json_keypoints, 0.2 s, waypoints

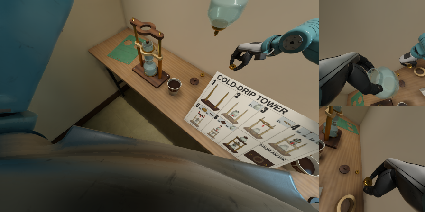R 589 -265 973, 0 1 -100, 92 40 0, 13, tips 15 26 124, 15 64 125, 7 45 65. L 559 -107 1256, 0 1 -100, -96 29 0, 49, tips 15 -12 125, 21 -76 125, 4 -77 125. Base. Camera 122 6 1350, 43 9 -90, 20 -98 0
{"right": {"points": [589.4, -266.3, 1092.8, 574.3, -271.8, 972.7, 604.5, -258.6, 972.8], "thumb": [15.1, 26.5, 124.3], "index": [15.0, 64.1, 125.4], "middle": [6.8, 44.6, 64.7]}, "left": {"points": [559.1, -108.2, 1375.8, 526.0, -97.3, 1255.9, 591.8, -117.4, 1255.7], "thumb": [14.6, -12.3, 124.5], "index": [21.3, -75.7, 125.2], "middle": [4.2, -76.6, 124.9]}, "base": [0.0, 0.0, 0.000]}

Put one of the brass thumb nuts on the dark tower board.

{"right": {"points": [592.1, -260.7, 1092.5, 582.7, -264.0, 972.5, 601.0, -256.0, 972.5], "thumb": [15.3, 31.9, 123.2], "index": [15.5, 58.3, 124.1], "middle": [6.8, 44.7, 65.0]}, "left": {"points": [563.3, -100.9, 1375.7, 537.1, -92.8, 1255.8, 588.7, -108.3, 1255.6], "thumb": [15.2, -32.3, 121.6], "index": [20.4, -63.5, 123.1], "middle": [4.9, -68.6, 122.6]}, "base": [21.4, 26.7, 0.056]}
